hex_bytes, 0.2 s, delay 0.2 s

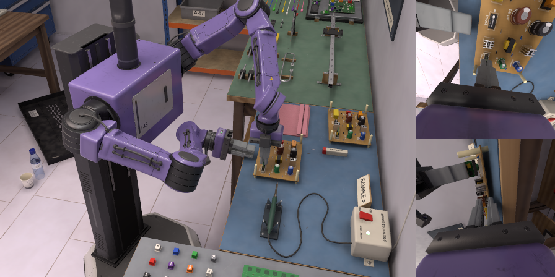R 131 921 1151, 96 16 -22, -16 99 4, 13. L 166 890 1073, 0 100 -1, 97 0 -22, 1. Base. Camera 1748, -1 60 80, 100 1 0

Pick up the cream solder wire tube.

800800800800800800DC98027FF8297E58067E1FFF800800800
